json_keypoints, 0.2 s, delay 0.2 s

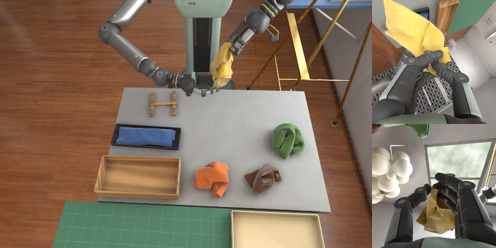R 630 54 989, 21 98 0, -98 21 0, 8, tips 0 -13 145, 23 11 147, 0 12 147, -23 11 147. L 633 106 1204, 38 -67 -64, 86 0 51, 0, tips 0 4 144, 23 8 143, 0 -13 149, -23 4 143. Base. Camera 1381 -3 1870, -54 -5 -84, -4 100 -4
{"right": {"points": [604.7, -62.9, 988.3, 643.9, 51.4, 988.5, 616.8, 57.3, 988.5], "thumb": [0.0, -12.9, 145.2], "index": [23.0, 11.3, 147.0], "middle": [0.0, 12.5, 146.8], "ring": [-23.0, 10.9, 147.0]}, "left": {"points": [587.9, 185.9, 1280.7, 641.9, 106.1, 1208.6, 624.7, 106.1, 1198.5], "thumb": [0.0, 3.6, 144.3], "index": [23.0, 7.6, 143.0], "middle": [0.0, -13.1, 149.0], "ring": [-23.0, 3.6, 143.1]}, "base": [0.0, 0.0, 0.000]}

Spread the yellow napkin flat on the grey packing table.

{"right": {"points": [604.7, -62.8, 988.2, 640.1, 52.3, 988.5, 620.6, 56.6, 988.5], "thumb": [0.0, -3.6, 145.3], "index": [23.0, 1.9, 147.1], "middle": [0.0, 3.5, 146.9], "ring": [-23.0, 1.4, 147.2]}, "left": {"points": [588.0, 185.8, 1280.7, 642.0, 106.0, 1208.6, 624.7, 106.0, 1198.4], "thumb": [0.0, -10.0, 136.6], "index": [23.0, 7.8, 142.7], "middle": [0.0, 3.2, 142.7]}}
